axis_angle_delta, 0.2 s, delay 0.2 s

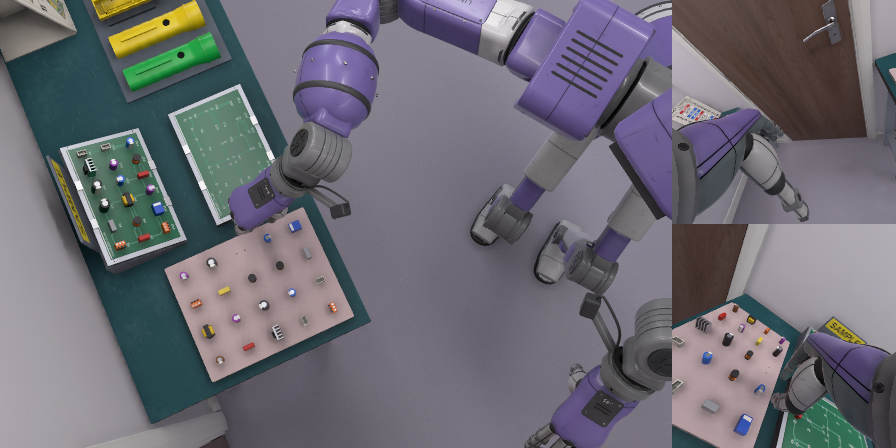R 477 -481 851, 3 -3 -100, 83 -55 4, 12, tips 15 27 124, 15 67 125, 7 43 73, -10 40 65. L 502 20 1020, 0 0 -100, -100 0 0, 96, tips 15 12 123, 21 -106 124, 4 -106 125, -13 -107 122. Base. Camera 638 -261 2048, -18 -9 -98, -53 85 2

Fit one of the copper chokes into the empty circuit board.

right position: 3.6 5.7 -1.2; rotation: -0.27 0.41 0.87 0.2; gripper: 1.2; thumb: 0.0 0.0 0.0; index: 0.0 -0.1 0.0; middle: 0.0 0.0 0.0; ring: 0.0 0.0 0.0
left position: 0.0 0.0 0.0; rotation: -0.78 0.19 -0.59 0.1
base: 0.0 0.0 0.0
